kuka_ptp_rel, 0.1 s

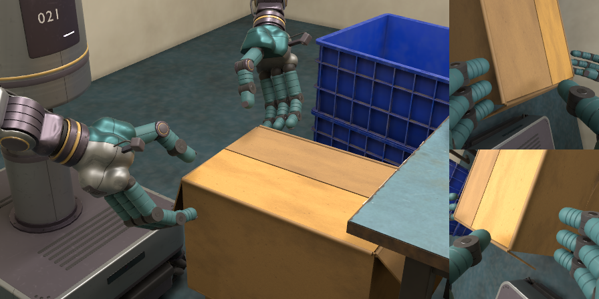R joints 62 85 31 109 98 6 -81, 580 -61 622, 40 71 -58, 36 -70 -62, 104, tips 0 -68 232, 37 64 235, 0 64 235, -37 64 235. L joints 49 66 1 102 69 41 -30, 564 274 653, 42 -71 -57, -20 -69 70, 104, tips 0 68 232, 37 -64 234, 0 -64 235, -37 -64 235. Torso joints 118. Camera 1294 -844 1294, -53 69 -49, 80 60 -1

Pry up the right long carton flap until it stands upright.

R: PTP_REL {A1 -0.98, A2 -1.97, A3 -2.23, A4 0.20, A5 -4.65, A6 2.68, A7 5.74}
R: GRIP(104.3)
L: PTP_REL {A1 0.74, A2 -1.33, A3 0.53, A4 2.69, A5 1.71, A6 -0.74, A7 -0.25}
L: GRIP(104.0)
